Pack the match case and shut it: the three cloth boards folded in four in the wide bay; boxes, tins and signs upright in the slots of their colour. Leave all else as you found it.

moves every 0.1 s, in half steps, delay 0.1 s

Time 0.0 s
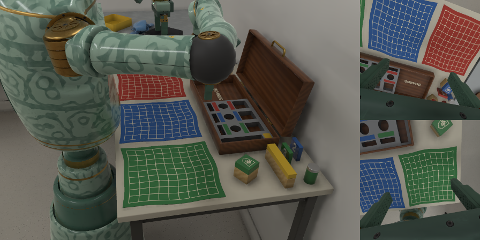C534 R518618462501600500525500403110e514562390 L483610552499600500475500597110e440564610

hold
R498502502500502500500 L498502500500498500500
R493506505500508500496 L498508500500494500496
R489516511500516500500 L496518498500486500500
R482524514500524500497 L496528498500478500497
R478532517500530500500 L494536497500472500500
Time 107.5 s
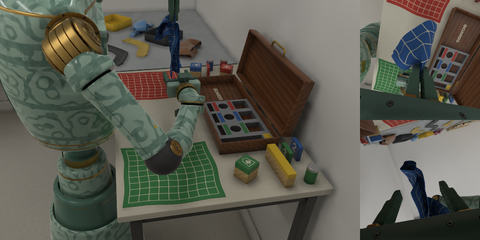C534 R497635524475500597403500475070e491628400 L495590535500600500596500527005e465562595

R486498547
R489500535
R493500523
hold
R500500502
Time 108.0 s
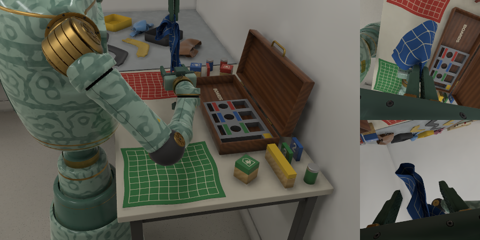C534 R494635533475500597403500475070e493629409 L495590535500600500596500527005e465562595

hold
hold
R498492498500500500483e510490497
R498488498500500500465
R501490496
R500494498
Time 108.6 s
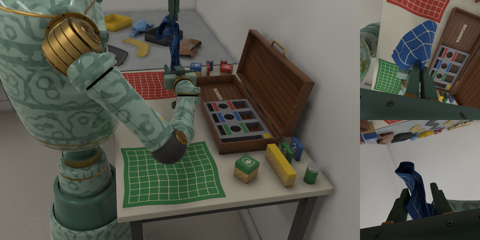C534 R494634533475500597403500475035e495628409 L495590535500600500596500527005e465562595

hold
hold
R498498500500500500483
hold
hold
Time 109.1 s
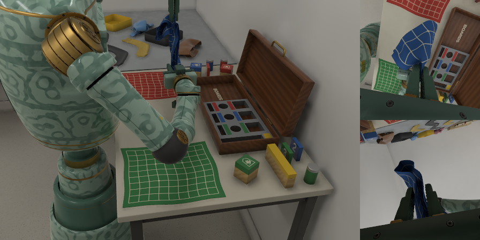C534 R494633533475500597403500475018e495627409 L495590535500600500596500527005e465562595

hold
R500498500500500500482
hold
hold
hold
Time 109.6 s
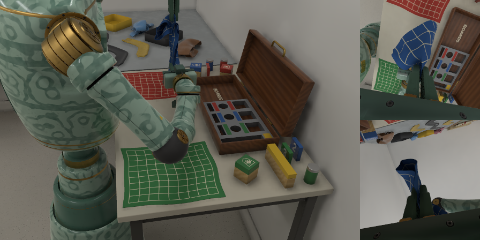C534 R494633533475500597403500475003e495627409 L495590535500600500596500527005e465562595

hold
hold
hold
hold
R501500496496500499500 L498502502500504498500
R501502494492500497500 L498506504500508498500
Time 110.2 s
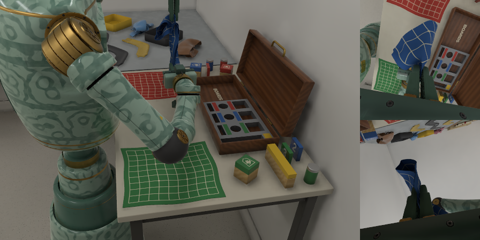C534 R494633533475500597403500475003e495627409 L495590535500600500596500527005e465562595

R503506490486500496500 L497512508500516500500
R506510485482500496500 L496516512500524500500
R507512481479498493500 L496520514500528500500
R507512481477498493500 L496520514500530500500
R507512481476500495500 L494522513500530500500
